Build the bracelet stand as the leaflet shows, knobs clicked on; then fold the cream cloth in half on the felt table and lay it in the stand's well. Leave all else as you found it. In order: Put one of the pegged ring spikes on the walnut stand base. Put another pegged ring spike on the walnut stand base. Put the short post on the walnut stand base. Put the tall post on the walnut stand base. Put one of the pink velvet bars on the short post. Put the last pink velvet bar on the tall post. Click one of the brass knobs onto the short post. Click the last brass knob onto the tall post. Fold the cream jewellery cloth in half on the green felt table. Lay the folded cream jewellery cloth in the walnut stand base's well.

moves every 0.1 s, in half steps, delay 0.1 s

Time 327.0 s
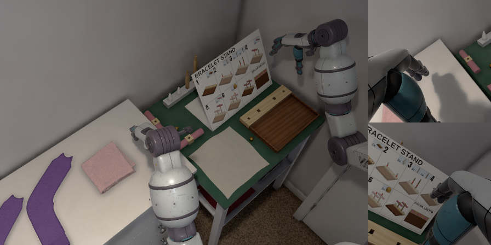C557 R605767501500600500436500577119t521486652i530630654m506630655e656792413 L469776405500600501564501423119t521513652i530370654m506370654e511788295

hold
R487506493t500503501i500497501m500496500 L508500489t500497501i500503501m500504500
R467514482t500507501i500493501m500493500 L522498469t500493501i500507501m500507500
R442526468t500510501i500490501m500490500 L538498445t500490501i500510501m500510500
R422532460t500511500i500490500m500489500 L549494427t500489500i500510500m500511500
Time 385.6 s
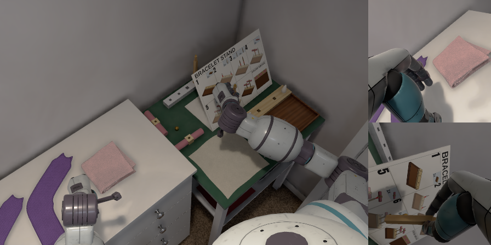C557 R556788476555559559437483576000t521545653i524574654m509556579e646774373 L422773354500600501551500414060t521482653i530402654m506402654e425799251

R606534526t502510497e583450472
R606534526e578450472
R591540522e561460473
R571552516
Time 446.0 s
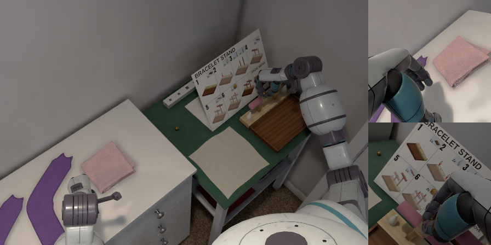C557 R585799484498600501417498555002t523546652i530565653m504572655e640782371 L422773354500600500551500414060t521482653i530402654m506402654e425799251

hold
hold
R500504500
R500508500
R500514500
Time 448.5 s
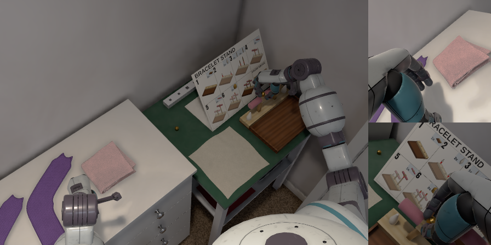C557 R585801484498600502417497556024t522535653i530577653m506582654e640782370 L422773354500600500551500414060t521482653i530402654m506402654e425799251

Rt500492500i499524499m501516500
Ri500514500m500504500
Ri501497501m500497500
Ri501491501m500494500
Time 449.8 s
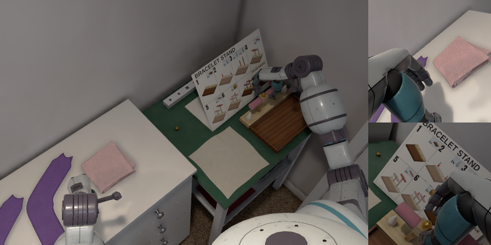C557 R584793483498600501417498556042t522527653i530589654m506589654e641780372 L422773354500600500551500414060t521482653i530402654m506402654e425799251

R427488440
R415530430e480546463
R413546429499500501500e474554458
R413546431e473550459
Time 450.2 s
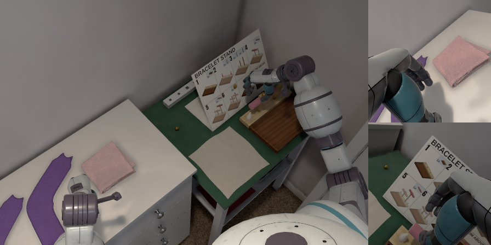C557 R570791470499600501417498556042t522527653i530589654m506589654e638787366 L422773354500600500551500414060t521482653i530402654m506402654e425799251

R412546433e473544462
R406546439e466540466
R403546447e459538473
R396546457e449536483
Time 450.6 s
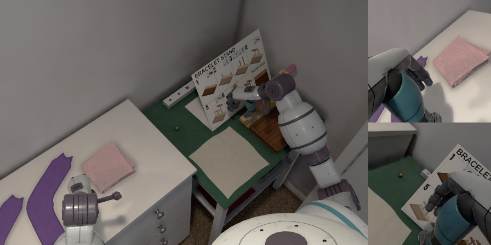C557 R552800457498600501417498556042t522527653i530589654m506589654e631795360 L422773354500600500551500414060t521482653i530402654m506402654e425799251

R392544470e439532493
R387538487
R387536501
R387532515
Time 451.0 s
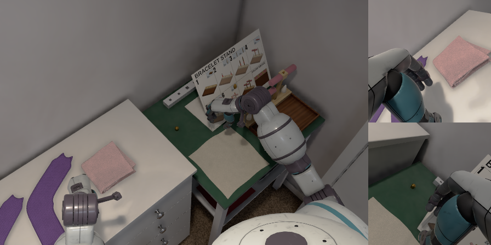C557 R530809451498600501417498556042t522527653i530589654m506589654e617800360 L422773354500600500551500414060t521482653i530402654m506402654e425799251

R388528528
R390524538
R389524542
R397526542
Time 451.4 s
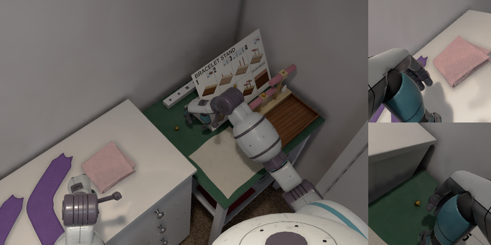C557 R507814457498600500417499556042t522527653i530589654m506589654e599799367 L422773354500600500551500414060t521482653i530402654m506402654e425799251

R411530536501500501500e420492519
R438534526
R465538513
R492532506
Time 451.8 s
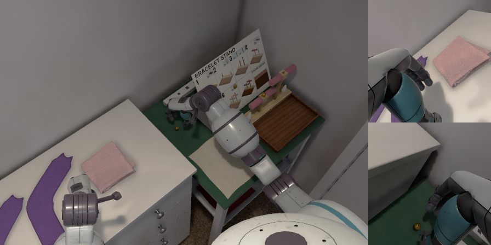C557 R491820463498600500417499556042t522527653i530589654m506589654e586798370 L422773354500600500551500414060t521482653i530402654m506402654e425799251

R503518503
hold
hold
hold
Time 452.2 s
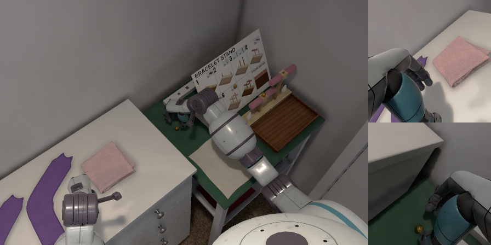C557 R490824463498600501417498556042t522527653i530589654m506589654e587798369 L422773354500600500551500414060t521482653i530402654m506402654e425799251

R500500500
hold
R500504500i500499500m500499500
R500520500t500504500i500496500m500495500
R500536497501500501500
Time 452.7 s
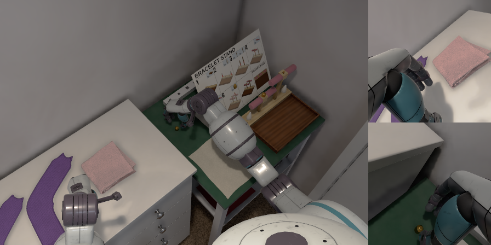C557 R490824463498600501417498556041t522527653i530588654m506589654e587798369 L422773354500600500551500414060t521482653i530402654m506402654e425799251

R500546497i500496500m500495500
R500544497t500503500i500496500m500496500
R500534500t500503500i500496500
R500526500t500503500
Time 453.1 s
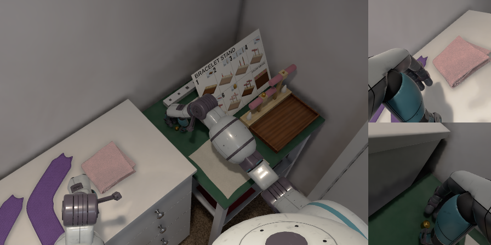C557 R490833463497600501417497556030t522532653i530582654m506582654e587800366 L422773354500600500551500414060t521482653i530402654m506402654e425799251

R500514500t500501500i500499500
Rt500506499i500496499m500497499
Rt499502500i500500501m499500500
Rt500503500i500498500m500499500
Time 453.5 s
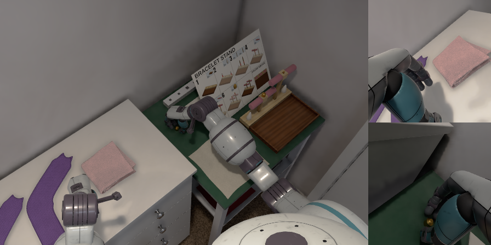C557 R490835463497600501417497556023t522536653i530579654m506580654e587801366 L422773354500600500551500414060t521482653i530402654m506402654e425799251

Rt500498501i500502501m500501501
Rt500502501i500497500m500497501
Rt500504500i500495500m500495500
Rt500506500i500494500m500494500
Rt500506500i500494500m500494500
